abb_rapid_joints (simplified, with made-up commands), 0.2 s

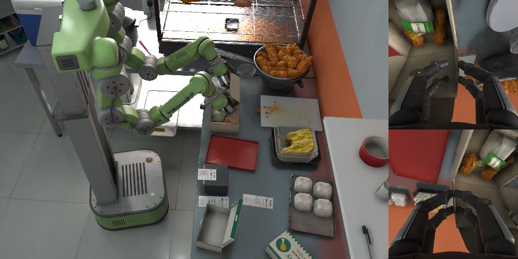R joints -11 -14 46 93 138 110 62, 570 -133 166, 58 0 -81, -2 100 -1, 0, tips 18 -6 146, 18 8 146, -18 10 144, -18 -3 144. L joints -13 5 32 89 151 109 43, 620 50 166, 54 -23 -81, 43 90 3, 14, tips 18 15 146, 18 -15 146, -18 -15 147, -18 16 147. Torso joints 665. Base. Camera 225 -1218 1391, 10 63 -77, 99 -16 -1
T_ROB_R: MoveAbsJ [-10.7,-14.0,46.5,93.5,138.1,110.5,61.5], v10, fine, tool0;
T_ROB_R: g_MoveTo 0.0;
T_ROB_R: Set_thumb [18.4,-5.5,146.2];
T_ROB_R: Set_index [18.4,7.6,146.0];
T_ROB_R: Set_middle [-18.4,10.4,144.5];
T_ROB_R: Set_ring [-18.4,-3.2,144.3];
T_ROB_L: MoveAbsJ [-12.6,4.7,31.6,88.7,151.0,109.0,43.1], v10, fine, tool0;
T_ROB_L: g_MoveTo 14.1;
T_ROB_L: Set_thumb [18.1,15.3,146.2];
T_ROB_L: Set_index [18.4,-14.8,146.4];
T_ROB_L: Set_middle [-18.4,-15.3,146.8];
T_ROB_L: Set_ring [-18.4,15.9,146.8];
Set_torso [664.5];
Set_base [0.0,0.0,0.0];

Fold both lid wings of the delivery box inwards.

T_ROB_R: MoveAbsJ [-15.3,-12.3,46.1,91.8,129.4,112.7,72.0], v100, fine, tool0;
T_ROB_R: Set_thumb [18.4,2.6,142.5];
T_ROB_R: Set_index [18.4,-4.0,140.6];
T_ROB_R: Set_middle [-18.4,2.7,141.2];
T_ROB_R: Set_ring [-18.4,4.6,140.7];
T_ROB_L: MoveAbsJ [-15.1,3.3,30.7,90.9,148.3,106.0,52.5], v50, fine, tool0;
T_ROB_L: g_MoveTo 12.7;
T_ROB_L: Set_thumb [18.2,13.6,146.3];
T_ROB_L: Set_index [18.4,-14.2,146.4];
T_ROB_L: Set_middle [-18.4,-15.9,146.8];
T_ROB_L: Set_ring [-18.4,14.8,146.5];
